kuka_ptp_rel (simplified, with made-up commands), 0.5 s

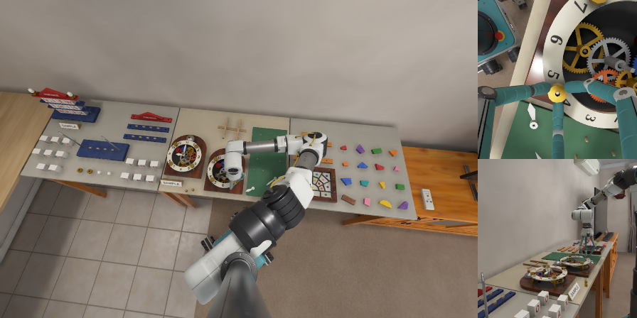R joints 26 63 -56 122 -125 82 -73, 301 -234 87, 0 0 -100, 59 -81 0, 20, tips 0 -16 199, 14 8 199, -14 10 199. Torso joints 507. Base. Head -39 67. Camera 20 -47 1228, 30 -24 -92, -62 -78 0

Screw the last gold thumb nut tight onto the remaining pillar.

PTP_REL {A1 -8.89, A2 -2.64, A3 10.95, A4 0.00, A5 -1.69, A6 3.74, A7 59.46}
GRIP(4.8)
SET_thumb({thumb_x 0.0, thumb_y 2.9, thumb_z -1.3})
SET_index({index_x -1.5, index_y -1.7, index_z -1.2})
SET_middle({middle_x 2.9, middle_y -3.1, middle_z -1.9})
